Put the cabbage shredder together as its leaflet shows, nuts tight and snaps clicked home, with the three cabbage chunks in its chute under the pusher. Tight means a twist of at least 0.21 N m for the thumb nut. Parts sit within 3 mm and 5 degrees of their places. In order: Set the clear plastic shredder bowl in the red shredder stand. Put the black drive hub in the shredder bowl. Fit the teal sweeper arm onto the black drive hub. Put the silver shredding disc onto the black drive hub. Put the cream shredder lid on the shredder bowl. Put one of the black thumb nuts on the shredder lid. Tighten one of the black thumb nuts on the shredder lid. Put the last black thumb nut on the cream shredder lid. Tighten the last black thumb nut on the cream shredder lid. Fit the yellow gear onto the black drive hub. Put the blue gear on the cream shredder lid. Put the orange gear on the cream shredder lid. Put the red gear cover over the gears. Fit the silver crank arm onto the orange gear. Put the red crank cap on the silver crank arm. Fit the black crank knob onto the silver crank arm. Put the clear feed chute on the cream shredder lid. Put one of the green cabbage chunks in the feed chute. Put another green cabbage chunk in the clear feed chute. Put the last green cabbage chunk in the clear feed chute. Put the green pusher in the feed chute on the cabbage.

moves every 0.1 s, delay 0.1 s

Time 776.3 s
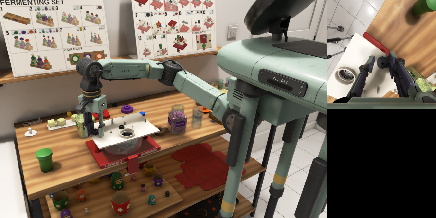C526 R443629467500600499403500526036e513586521

R500500500500442500500e500497499
R500500500500442500500
R500499500501442500500
R500501500500443500500e500501500
R500500500500444500500e502494500
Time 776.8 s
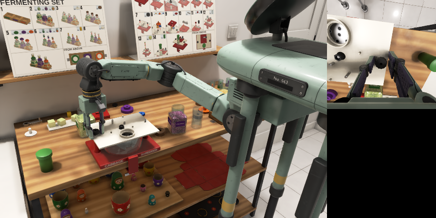C526 R443629467500600500435500424036e513587521

R500500501500442500500
R500500500500444500500
R500501500500445500500
R500500500500461501500
R500500500500482500500
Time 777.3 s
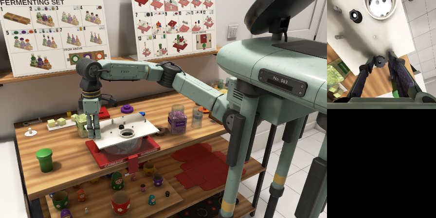C526 R443629467500600500522500402036e512589521

R500500500
hold
hold
hold
R500500500500522500464
R500500500500544500500
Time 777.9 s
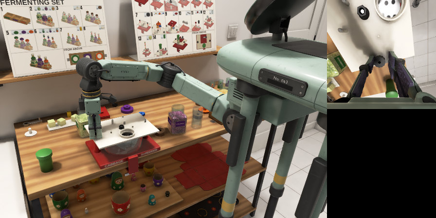C526 R443629467500600500523500403036e512588521

R500500500500554500500
R500500499500555500500
R500500497500556500500
R500500497500555500500
R500500497499555500500
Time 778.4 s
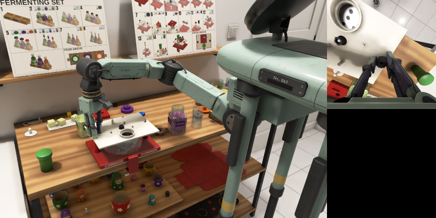C526 R443629467500600500433501425025e514584521

R500500498499556500500
R501500498500556500500
R501500498500555500500
R502500498500556500500
R502500498500556500500
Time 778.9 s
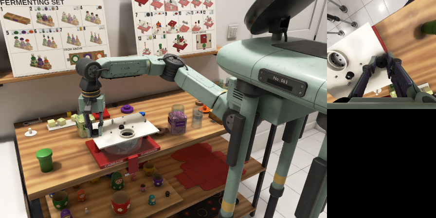C526 R443629467500600500401500514024e515579520

R502500498500557500500e503493499
R503500498500554500500e501498500
R503500498500540500500
R504500497500527500500
R504500497500520500500
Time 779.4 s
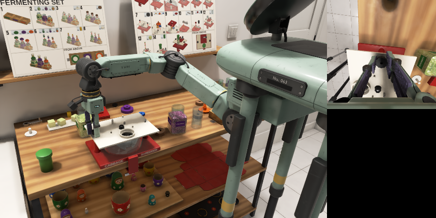C526 R442629467500600500443500582024e516577520

R504500497500518499500
R504500497500518499500e498504500
R504500497500520499500e497510502
R504500497500532499500e498504500
R504500496500545499500
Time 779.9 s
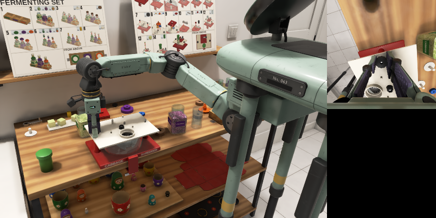C526 R442629468499600500480500598024e516577520

R504500496499554499500e500500500
R504500496499555499500e499502500
R504500495499556499500e500500500
R504500495499552499500e499504501
R504500495499540499500e498505501
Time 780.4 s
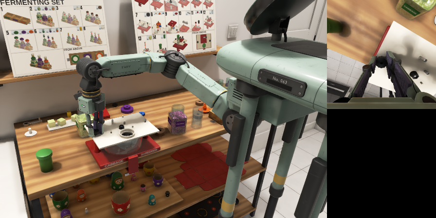C526 R442629468499600501561500579024e516576520

R504500494499527499500
R504500494499520499500
R503500494498518499500
R503500494498518500500
R503500494499520500500e500500500
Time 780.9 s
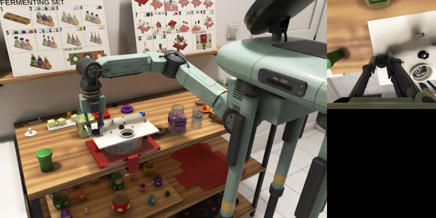C526 R442629468500600501593500537024e516576520

R503500494499532500500e498506501
R503500494498545500500e498503500
R502500493498553500500
R502500493499552500500
R502500494499532500500
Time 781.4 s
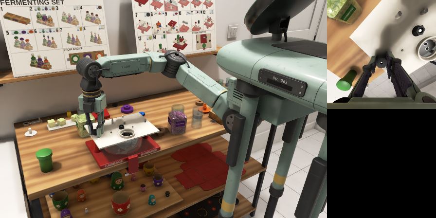C526 R443629468500600501596500473024e517576519

R501500494
R501500494499502500500
hold
hold
R500500499500500500500
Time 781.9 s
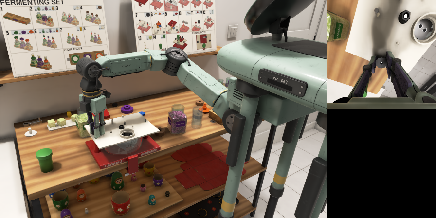C526 R443629468500600501584500445024e517573519

hold
hold
R500500499
R500500500500500500500
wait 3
R500500500500495500511
R500499497499476501500
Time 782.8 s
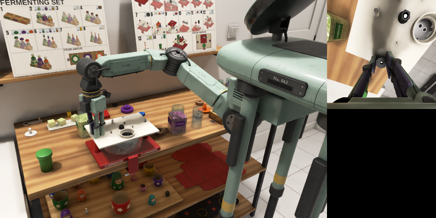C526 R443629468501600501585500447025e517573519

R501499494499455500500
R501500495499445500500
R500501498500442500500
R500500500500443500500
R500500500500442500500
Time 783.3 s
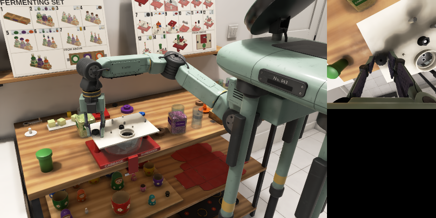C526 R443629467500600500594500534036e515579520

R500500500500442500500
R500501500500443500500
R500500500500442500500
R500500500500443500500e497513502
R500500500500442500500
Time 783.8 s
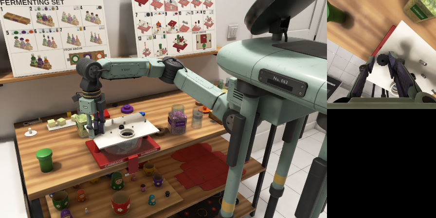C526 R443629467500600500529500596036e514583521

R500501500500443500500
R500500500500442500500
R500500500500443500500e501497500
R500500500500443500500
R500499500500443500500
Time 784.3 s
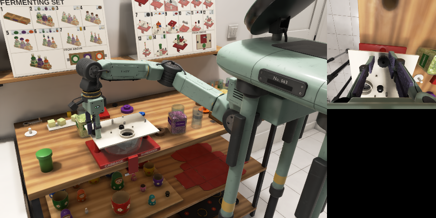C526 R443629467500600500426500567036e513586521

R500501500500443500500e499503500
R500500500500442500500e502495500
R500500500500443500500
R500500500500442500500
R500501500499442500500
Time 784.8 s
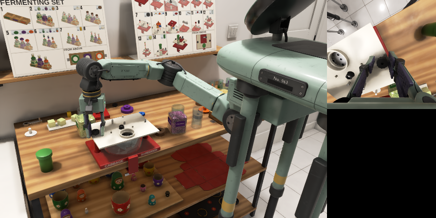C526 R443629467500600500402500482036e513587521

R500500500500442500500e502495500
R500499500500442500500
R500499500500443500500
R500501500500443500500
R500501500500442500500e501497500
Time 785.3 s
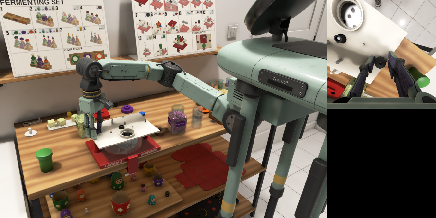C526 R443629467500600500464500407036e513588521

R500500500500442500500e503491500
R500499500500446500500
R500500500500466500500
R500501500500486500500
hold
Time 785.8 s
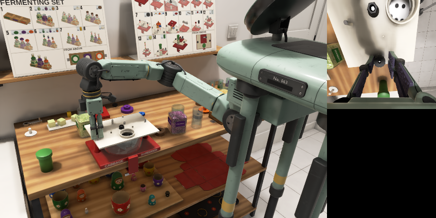C526 R443629467500600500545500411036e513587521

hold
R500500500500523500464
R500500500500546500500
R500499500500558500500
R501499499500557500500
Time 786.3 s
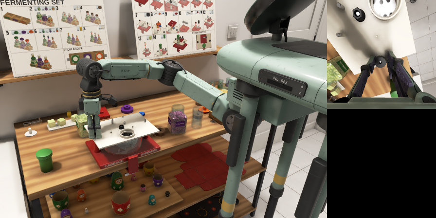C526 R443629468500600500495500400025e514585521

R501499496499558500500
R501499497500556500500
R501499497500543500500
R501499497499529500500
R501499497500521500500
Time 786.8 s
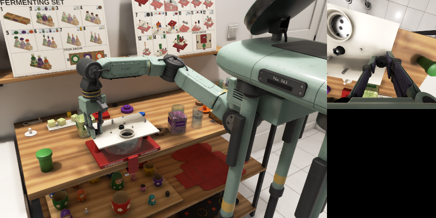C526 R443629467500600500426500433025e515581521

R500500500500496500500
hold
hold
R500500499500500500500
hold
R500500500500503500500
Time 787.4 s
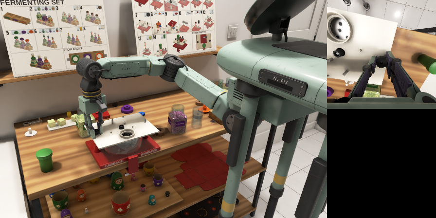C526 R443629467500600500426500433024e515581521

R500499500500514500500
R500499500500524500500
R500499500500520500500
hold
hold
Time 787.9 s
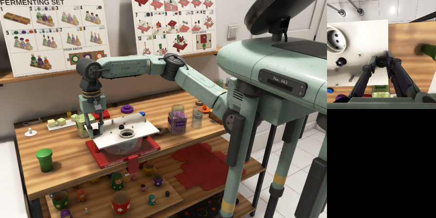C526 R443629467500600500411500454024e515580520

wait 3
R501498500
hold
hold
R501498500500520500500
R501498500500538500500
R501498500500532500500
hold
R501498500500503500500
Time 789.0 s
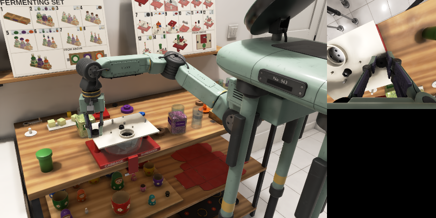C526 R443629467500600500401500487024e516578520

hold
hold
R501498500500518500500
R501498500500533500500e502495499
R502498500500527500500
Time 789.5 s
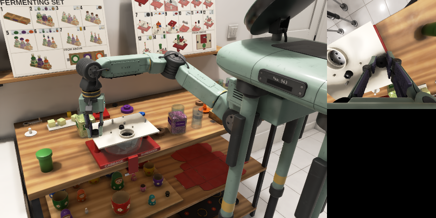C526 R443629467500600500400500504024e516577520

R502498500500513500500
hold
hold
R502498500500519500500e500499500
R502498500500535500500e499505502
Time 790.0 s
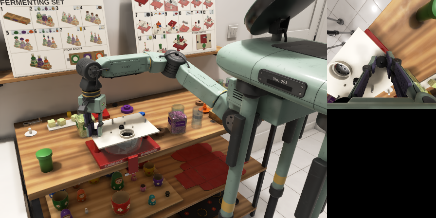C526 R443629467500600500403500523024e516576519

R502498500500529500500
R502498500500512500500e499505502
hold
hold
R501499500
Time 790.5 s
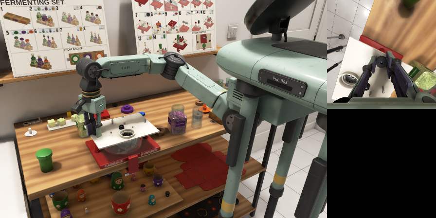C526 R443629467500600500415500553024e516578520

hold
hold
hold
R500500500
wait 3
R500499500500497500511
R501498500500480500500
R502498500500461500500
R502499500500450500500
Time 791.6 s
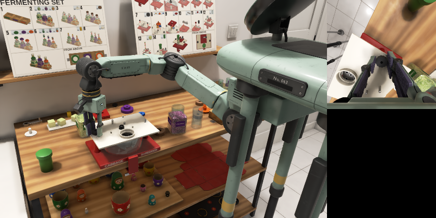C526 R443628467500600500407500537033e515579520

R501500500500447500500
R500500500500448500500
R500500500501448500500
R500500500501448500500
R500500500500448500500
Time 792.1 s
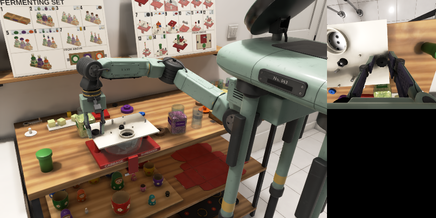C526 R443628467500600500415500448036e514584521

R500500500500448500500
R500500500500448500500
R500501500500449500500e499499499
R500500500500448500500e501494499
R500499500501447500500
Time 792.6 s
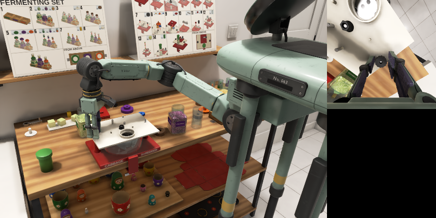C526 R443628467500600500490500401036e513587521

R500500500501451500500
R500501500500469500500
R500500500500487500500
hold
hold
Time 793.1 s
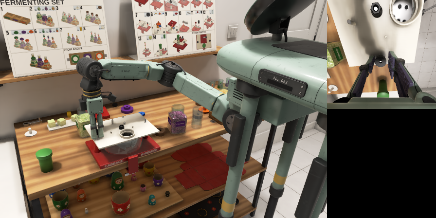C526 R443628467500600500545501411036e513588521

hold
hold
R500501500
hold
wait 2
R500500500500523500464
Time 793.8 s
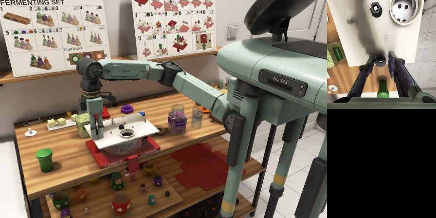C526 R443629467500600501545501411036e513588521

R500500500500545500500
R500500500500557500500
R500501500499558500500
R500501499499557500500
R500501499500558500500
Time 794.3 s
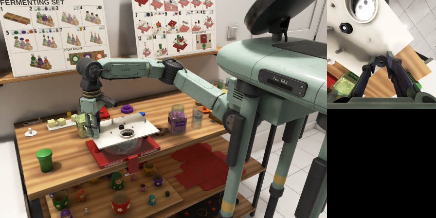C526 R443629468500600500466500406025e514584521

R500501499500559500500
R500501500500558500500
R500501500500557500500
R501501500500557500500
R501501500500557500500
